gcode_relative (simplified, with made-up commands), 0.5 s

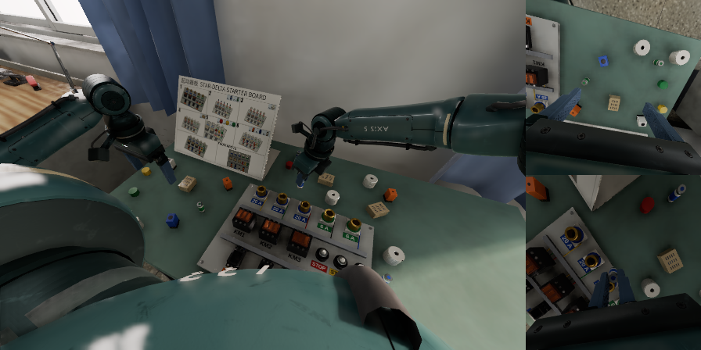R 505 90 112, 7 16 -98, 94 -34 1, 16. L 304 447 176, 1 0 -100, 1 100 0, 110. Base. Head 25 47. Camera 102 34 547, 62 29 -73, 42 -91 0

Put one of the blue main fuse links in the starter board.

T1 G91 G1 X-31.0 Y35.4 Z-14.7 A0.0 B0.0 C0.0 S0.0
